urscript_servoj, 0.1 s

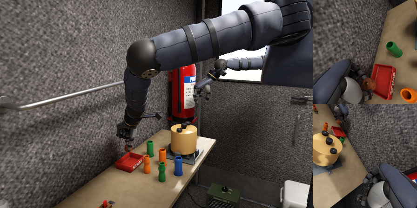R joints 23 61 -40 111 60 -50 0, 484 -260 978, 1 0 -100, 80 60 0, 19, tips 15 23 124, 15 70 125, 6 43 74, -9 40 66, -21 39 60. L joints 74 39 -117 80 37 -21 45, 598 216 872, 10 14 -98, -81 58 0, 16, tips 15 -25 124, 16 -67 125, 6 -45 63, -10 -43 56, -22 -42 51. Torso joints 847. Base. Camera -20 852 1305, 57 -78 -27, -81 -58 -2
servoj([0.4046, 1.0645, -0.7013, 1.9346, 1.0439, -0.8764, 0.0038]) # right
rq_move(205) # right
set_thumb([0.015, 0.023, 0.124]) # right
set_index([0.015, 0.070, 0.125]) # right
set_middle([0.006, 0.043, 0.074]) # right
set_ring([-0.009, 0.040, 0.066]) # right
set_little([-0.021, 0.039, 0.060]) # right
servoj([1.2833, 0.6882, -2.0461, 1.3951, 0.6495, -0.3679, 0.7912]) # left
rq_move(212) # left
set_thumb([0.015, -0.025, 0.124]) # left
set_index([0.016, -0.067, 0.125]) # left
set_middle([0.006, -0.045, 0.063]) # left
set_ring([-0.010, -0.043, 0.056]) # left
set_little([-0.022, -0.042, 0.051]) # left
set_torso([0.847])
set_base([0.000, 0.000, 0.0000])

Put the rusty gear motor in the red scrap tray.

rq_move(206) # right
set_middle([0.006, 0.043, 0.073]) # right
set_little([-0.022, 0.039, 0.060]) # right
servoj([1.3357, 0.5941, -2.1833, 1.2880, 0.7962, -0.2000, 0.6629]) # left
rq_move(253) # left
set_thumb([0.017, -0.041, 0.120]) # left
set_index([0.018, -0.051, 0.121]) # left
set_ring([-0.010, -0.044, 0.056]) # left
set_little([-0.021, -0.041, 0.052]) # left
set_base([0.000, 0.000, 0.0002])
